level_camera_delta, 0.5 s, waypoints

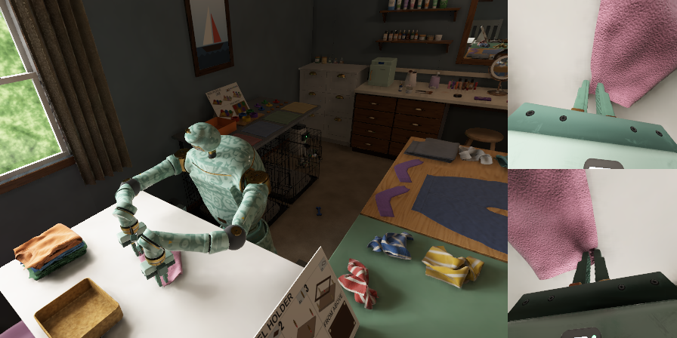R -542 904 941, 4 100 -4, -73 0 -68, 9. L -399 904 783, -4 100 4, 74 0 67, 14. Base. Camera 920, -3 49 87, 100 6 0

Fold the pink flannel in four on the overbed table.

R505503505500500501491 L505501505500500500488 B500500500
